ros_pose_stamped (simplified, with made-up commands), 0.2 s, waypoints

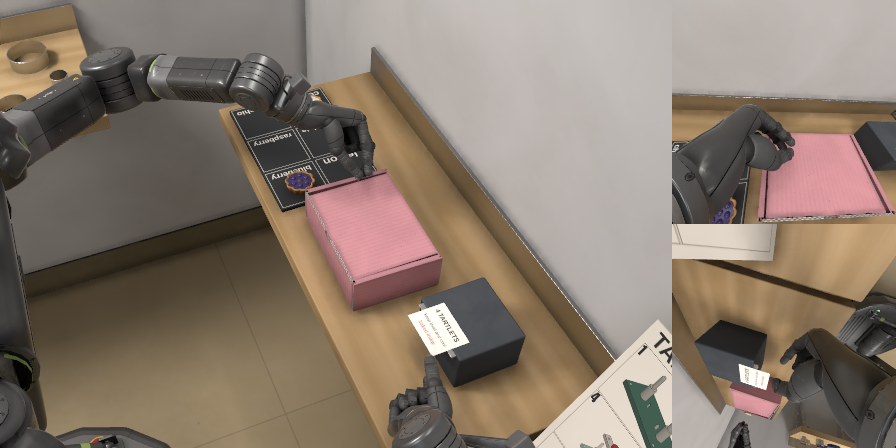R 590 -275 76, 42 90 -14, -6 -13 -99, 14, tips 15 26 124, 16 67 125, 7 44 74, -10 40 66, -22 39 59. L 652 90 123, 16 -65 -75, -97 -24 0, 0, tips 15 -37 124, 24 -51 126, 6 -51 126, -10 -40 66, -22 -39 60. Base. Camera 252 -736 985, 27 62 -74, 92 -39 1
right_pose: {position: {x: 0.5899, y: -0.2751, z: 0.0761}, orientation: {x: -0.737, y: 0.163, z: -0.143, w: 0.640}}
right_gripper: {position: 0.0144}
right_thumb: {thumb_x: 0.0147, thumb_y: 0.0261, thumb_z: 0.1243}
right_index: {index_x: 0.0156, index_y: 0.0672, index_z: 0.1251}
right_middle: {middle_x: 0.0065, middle_y: 0.0438, middle_z: 0.0741}
right_ring: {ring_x: -0.0099, ring_y: 0.0401, ring_z: 0.0660}
right_little: {little_x: -0.0216, little_y: 0.0393, little_z: 0.0593}
left_pose: {position: {x: 0.6518, y: 0.0898, z: 0.1231}, orientation: {x: 0.735, y: -0.578, z: 0.279, w: 0.220}}
left_gripper: {position: 0.0000}
left_thumb: {thumb_x: 0.0148, thumb_y: -0.0374, thumb_z: 0.1245}
left_index: {index_x: 0.0239, index_y: -0.0511, index_z: 0.1259}
left_middle: {middle_x: 0.0060, middle_y: -0.0507, middle_z: 0.1258}
left_ring: {ring_x: -0.0096, ring_y: -0.0400, ring_z: 0.0659}
left_little: {little_x: -0.0216, little_y: -0.0393, little_z: 0.0596}
base: {forward: 0.0000, left: 0.0000, turn_left: 0.000}

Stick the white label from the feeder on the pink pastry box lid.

right_pose: {position: {x: 0.6004, y: -0.2637, z: 0.0766}, orientation: {x: -0.737, y: 0.164, z: -0.143, w: 0.640}}
right_gripper: {position: 0.0100}
right_thumb: {thumb_x: 0.0147, thumb_y: 0.0311, thumb_z: 0.1243}
right_index: {index_x: 0.0146, index_y: 0.0632, index_z: 0.1251}
right_middle: {middle_x: 0.0057, middle_y: 0.0439, middle_z: 0.0745}
right_ring: {ring_x: -0.0099, ring_y: 0.0401, ring_z: 0.0658}
right_little: {little_x: -0.0210, little_y: 0.0385, little_z: 0.0587}
left_pose: {position: {x: 0.6520, y: 0.0897, z: 0.1230}, orientation: {x: 0.735, y: -0.578, z: 0.279, w: 0.221}}
left_gripper: {position: 0.0002}
left_thumb: {thumb_x: 0.0148, thumb_y: -0.0424, thumb_z: 0.1245}
left_index: {index_x: 0.0237, index_y: -0.0510, index_z: 0.1256}
left_middle: {middle_x: 0.0060, middle_y: -0.0506, middle_z: 0.1258}
left_ring: {ring_x: -0.0097, ring_y: -0.0399, ring_z: 0.0659}
left_little: {little_x: -0.0212, little_y: -0.0393, little_z: 0.0591}
base: {forward: -0.0001, left: -0.0001, turn_left: 0.000}
